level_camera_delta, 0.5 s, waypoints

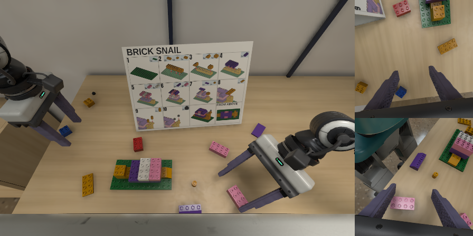R 153 454 86, -53 82 -23, -41 0 91, 85. L -320 394 237, 0 100 0, 0 0 -100, 71. Base. Head 0 54. Camera 523, 0 81 58, 100 0 0

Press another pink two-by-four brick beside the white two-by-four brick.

R534516490499494500500 L501501500500500500500 B500500500
